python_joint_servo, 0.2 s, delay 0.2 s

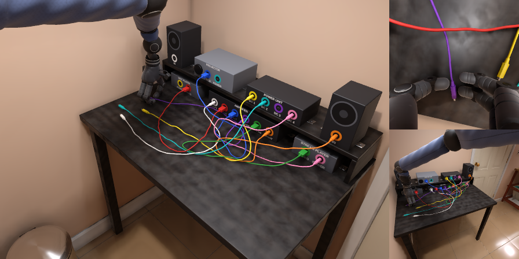R joints 79 48 -112 56 -59 13 -40, 858 -622 3, 1 6 -100, -79 61 2, 18, tips 0 -21 159, 15 20 160, -15 19 160. Torso joints 826. Base. Camera -411 -650 775, 80 -10 -60, -12 -99 1
arm.servo_j([1.384, 0.830, -1.948, 0.974, -1.038, 0.220, -0.694])
arm.gripper.move(0.018)
arm.move_thumb(0.000, -0.021, 0.159)
arm.move_index(0.015, 0.020, 0.160)
arm.move_middle(-0.015, 0.019, 0.160)
torso.move(0.826)
base.move(0.000, 0.000, 0.000)

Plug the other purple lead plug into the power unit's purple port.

arm.servo_j([1.386, 0.820, -1.959, 0.966, -1.035, 0.229, -0.733])
arm.move_thumb(0.000, -0.022, 0.159)
arm.move_middle(-0.015, 0.020, 0.160)
